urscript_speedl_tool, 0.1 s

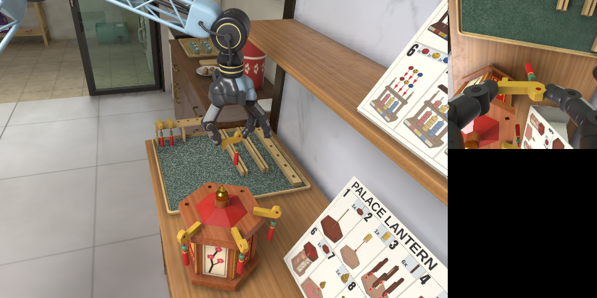R 37 471 757, 5 100 2, 92 -5 40, 57, tips 0 -42 176, 30 95 176, 0 38 177, -30 95 176. Base. Camera 1533, 2 57 82, 100 -3 0

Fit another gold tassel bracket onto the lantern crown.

speedl(in_tool([-0.224, -0.009, -0.026, -0.02, 0.09, -0.95]), a=5)
rq_move(185)
set_thumb([0.000, 0.000, 0.000])
set_index([0.000, 0.000, 0.000])
set_middle([0.000, 0.000, 0.000])
set_ring([0.000, 0.000, 0.000])
set_base([0.000, 0.000, 0.00])
